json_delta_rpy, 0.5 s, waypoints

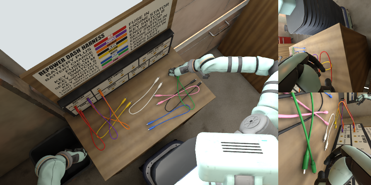R 508 -258 29, 59 -9 -80, 16 99 1, 10, tips 14 23 91, 14 56 92, 5 37 63. L 445 343 144, 60 3 -80, 52 74 42, 10, tips 14 -23 90, 14 -56 91, 5 -36 63. Base. Camera 242 160 1075, 25 -18 -95, -60 -80 0

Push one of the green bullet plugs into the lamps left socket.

{"right": {"position": {"x": -1.0, "y": 0.9, "z": -15.5}, "rotation": {"roll": -0.7, "pitch": -0.1, "yaw": -0.5}, "thumb": {"thumb_x": 0.0, "thumb_y": -0.1, "thumb_z": 0.1}, "index": {"index_x": -0.5, "index_y": 0.2, "index_z": 0.0}, "middle": {"middle_x": 0.0, "middle_y": 0.0, "middle_z": 0.2}}, "left": {"position": {"x": -0.2, "y": 0.1, "z": 0.0}, "thumb": {"thumb_x": -0.3, "thumb_y": -0.4, "thumb_z": -0.2}, "index": {"index_x": -0.5, "index_y": -0.1, "index_z": 0.0}, "middle": {"middle_x": -0.4, "middle_y": -0.1, "middle_z": 0.0}}}
